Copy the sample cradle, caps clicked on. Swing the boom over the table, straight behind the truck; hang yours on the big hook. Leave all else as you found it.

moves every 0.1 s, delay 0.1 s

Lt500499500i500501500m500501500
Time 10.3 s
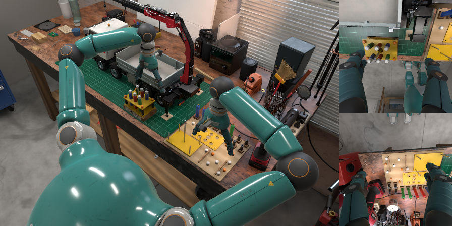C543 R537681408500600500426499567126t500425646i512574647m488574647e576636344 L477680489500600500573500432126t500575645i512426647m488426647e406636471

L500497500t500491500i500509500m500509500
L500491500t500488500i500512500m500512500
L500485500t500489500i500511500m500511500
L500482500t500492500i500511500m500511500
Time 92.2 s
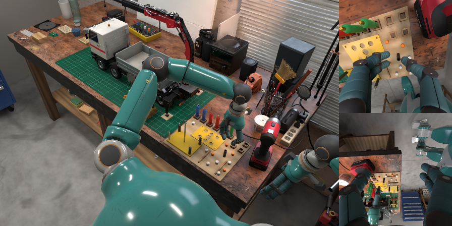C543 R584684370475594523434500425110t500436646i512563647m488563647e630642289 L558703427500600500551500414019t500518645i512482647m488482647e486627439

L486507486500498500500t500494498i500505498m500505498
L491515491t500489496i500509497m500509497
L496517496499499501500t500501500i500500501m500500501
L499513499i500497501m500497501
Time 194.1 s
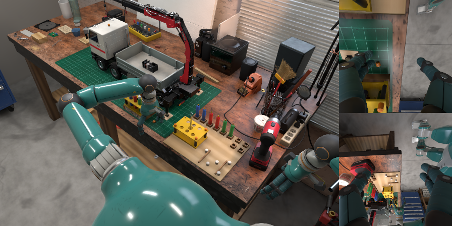C543 R584684370475594523434500425110t500436646i512563647m488563647e630642289 L478718461500600500433500426095t500557645i512444647m488445647e408668437

hold
hold
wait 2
L499505499
L498509497
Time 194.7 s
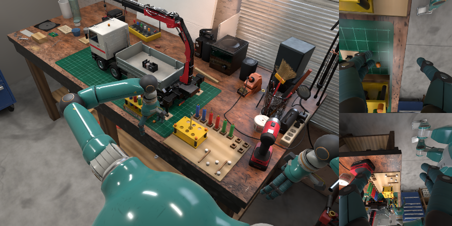C543 R584684370475594523434500425110t500436646i512563647m488563647e630642289 L478719461500600500433500425095t500557645i512444647m488445647e408668437

L498509497
L499506499
L499503501
L498502501
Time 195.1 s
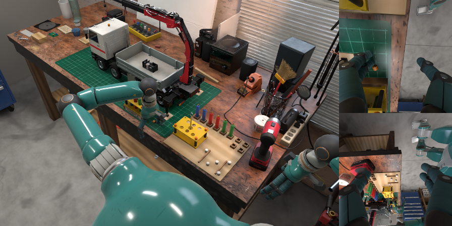C543 R584684370475594523434500425110t500436646i512563647m488563647e630642289 L477722460500600500433500426095t500557645i512444647m488445647e407669437

L497500501
L497500501
L497499502
L498498502
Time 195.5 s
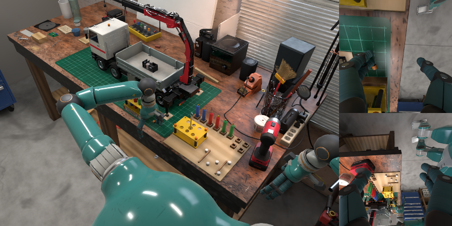C543 R584684370475594523434500425110t500436646i512563647m488563647e630642289 L476722461500600500433500426095t500557645i512444647m488445647e406668436

L497498501
L497498501
L497498501
L497498502
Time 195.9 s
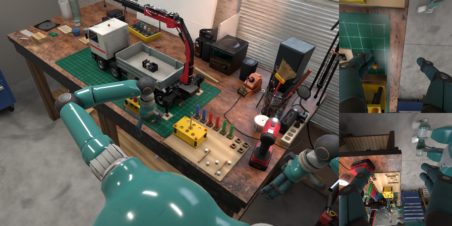C543 R584684370475594523434500425110t500436646i512563647m488563647e630642289 L475721461500600500433500426095t500557645i512444647m488445647e405666435

L496498502
L496498502
L496498502
L496497502
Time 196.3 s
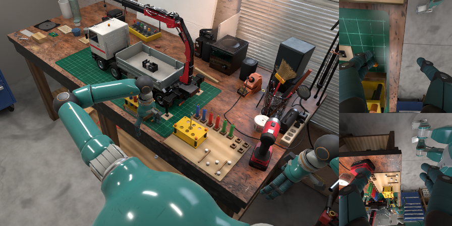C543 R584684370475594523434500425110t500436646i512563647m488563647e630642289 L473720462500600500433500426095t500557645i512444647m488445647e404664434

L497497502
L497497501
L498495501
L500494500
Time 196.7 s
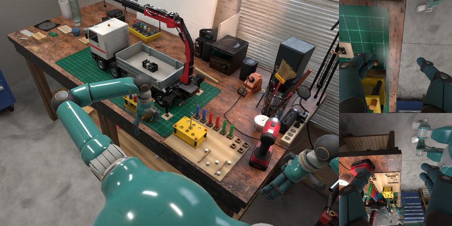C543 R584684370475594523434500425110t500436646i512563647m488563647e630642289 L472718463500600500433500426095t500557645i512444647m488445647e403662433

L503495498
L506497497
L507498497
L507499497
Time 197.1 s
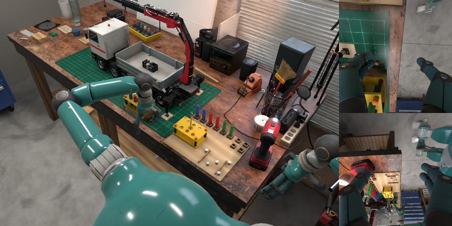C543 R584684370475594523434500425110t500436646i512563647m488563647e630642289 L474717462500600500433500426095t500557645i512444647m488445647e405663435

L504500498
hold
hold
L501500501t500491500i500508500m500507499
L501500502t500487500i500512500m500511499
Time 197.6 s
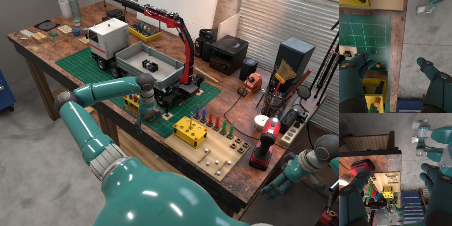C543 R584684370475594523434500425110t500436646i512563647m488563647e630642289 L475717461500600500433500426095t500557645i512444647m488445647e406665436

L502500502i500512500m500511500
L502500502i500512500m500512500
L501500503t500497500i500512500m500512500
L501500503500501500500t500497500i500512500m500512500
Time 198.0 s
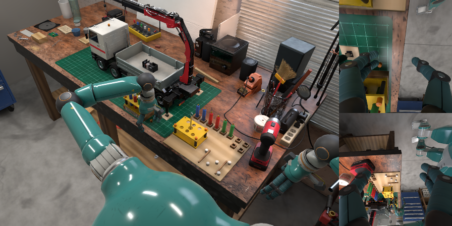C543 R584684370475594523434500425110t500436646i512563647m488563647e630642289 L476717462500600500433500426069t500544645i512458647m488458647e406666436

L501500503t500494500i500512500m500512500
L501500504t500489500i500512500m500512500
L502500504t500488500i500512500m500512500
L502500504500501500500t500488500i500513500m500512500
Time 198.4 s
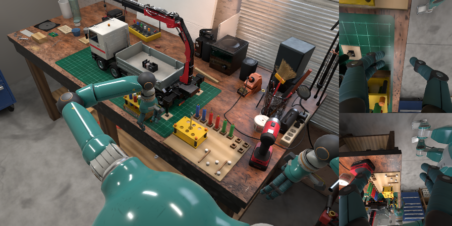C543 R584684370475594523434500425110t500436646i512563647m488563647e630642289 L476717464500600500433500426047t500536645i512473647m488472647e407667437

L501500504t500488500i500506500m500507500
L501500505t500488500i500506500m500505500
L501500505t500497500i500502500m500501500
L501500505500501500500t500494498i500509498m500508498
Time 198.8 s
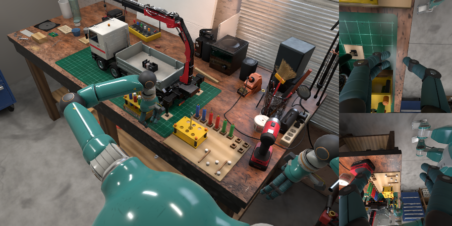C543 R584684370475594523434500425110t500436646i512563647m488563647e630642289 L477717466500600500432500427024t500522645i512482647m488481647e409668438

L501500505t500497500i500502500m500502500
L501500504t500494499i500504499m500504499
L501500504t500487496i500509497m500508497
L501500505500501500500t500500501i500499500m500500501
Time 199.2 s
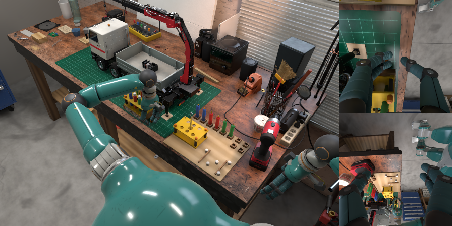C543 R584684370475594523434500425110t500436646i512563647m488563647e630642289 L477717468500600500431500427015t500518645i512487646m488485646e410669439

L501500506t500502502i500496501m500497501
L500500505m500495502
L500500505
L500501505
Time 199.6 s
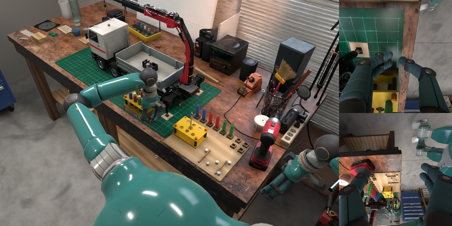C543 R584684370475594523434500425110t500436646i512563647m488563647e630642289 L477717470500600500431500428015t500517646i512485646m488485646e411670439

L501501505500501500500
L501501505
L501501505
L500501504
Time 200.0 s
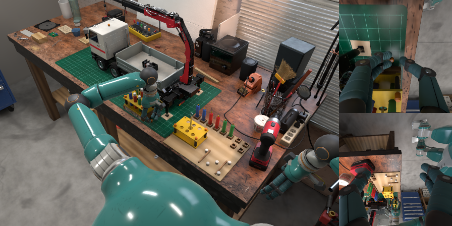C543 R584684370475594523434500425110t500436646i512563647m488563647e630642289 L477717472500600500430500428016t500517646i512484646m488484646e412671440

L500501504
L500501504500501500500
L500501504
L500501503
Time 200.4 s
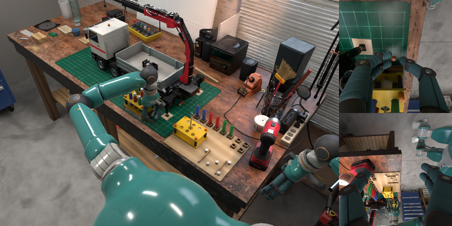C543 R584684370475594523434500425110t500436646i512563647m488563647e630642289 L477717474500600499430500429016t500517646i512484646m488484647e412672441

hold
L500500501
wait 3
L500501500
L499503500
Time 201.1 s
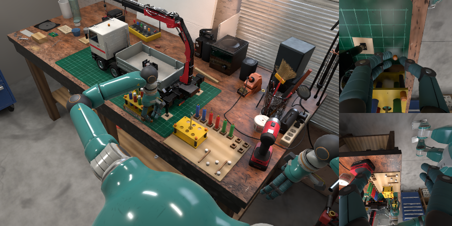C543 R584684370475594523434500425110t500436646i512563647m488563647e630642289 L477718474500600500430500429016t500517646i512484646m488484647e413672441

L499505500
L499505500
L500506500
L500506500
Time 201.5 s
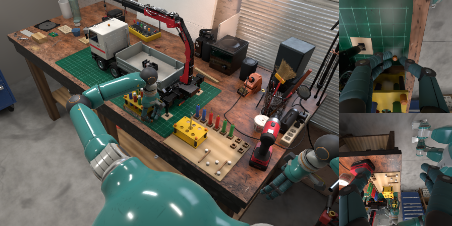C543 R584684370475594523434500425110t500436646i512563647m488563647e630642289 L477720475500600500430500429016t500517646i512484646m488484647e412673440

L500505500
L500505500
L500505500
L500506500
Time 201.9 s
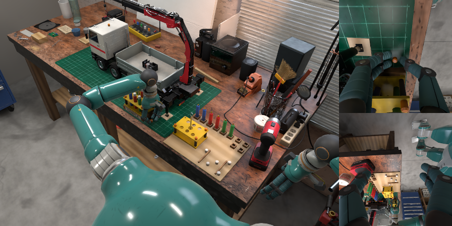C543 R584684370475594523434500425110t500436646i512563647m488563647e630642289 L477722474500600499430500429016t500517646i512484646m488484647e412674440

L500504500
L500500500
hold
hold
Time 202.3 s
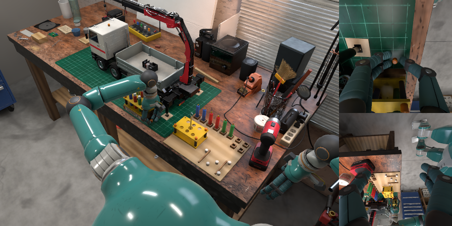C543 R584684370475594523434500425110t500436646i512563647m488563647e630642289 L477723474500600500429499429016t500517646i512484646m488484646e412674440

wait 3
Lt500495500i500504500m500504500
Lt500494500i500505500m500505500
hold
Lt500494500i500505500m500505500
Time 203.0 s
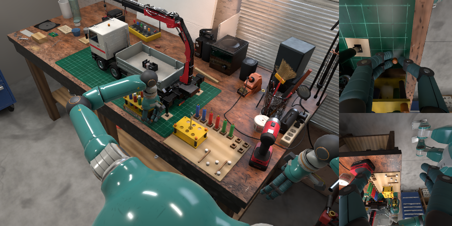C543 R584684370475594523434500425110t500436646i512563647m488563647e630642289 L477722474500600500430500429008t500513646i512488647m488488647e412674440

Lt500499500i500505500m500501500
Li500505500
Lt500500499i500505500
Lt500495498i500501499m500504499
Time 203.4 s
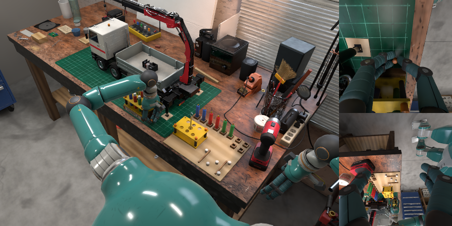C543 R584684370475594523434500425110t500436646i512563647m488563647e630642289 L477722474500600500430500429005t500512646i512494647m488488647e412674440

L500499500t500494498
L500492500
L500483500t500496499m500505498
L500471500500497500500t500497499m500505498
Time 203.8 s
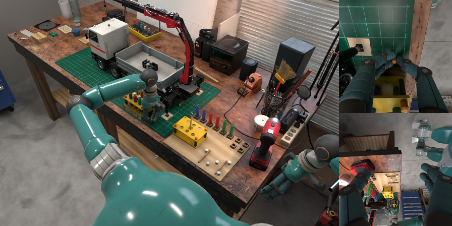C543 R584684370475594523434500425110t500436646i512563647m488563647e630642289 L477719475500600500430500429002t500510645i512494646m488488648e412672440

L501463499500493500500e504481503
L505459499501483500500e507476504
L509459499501474500500e509476505
L516461498501469500500e515477508
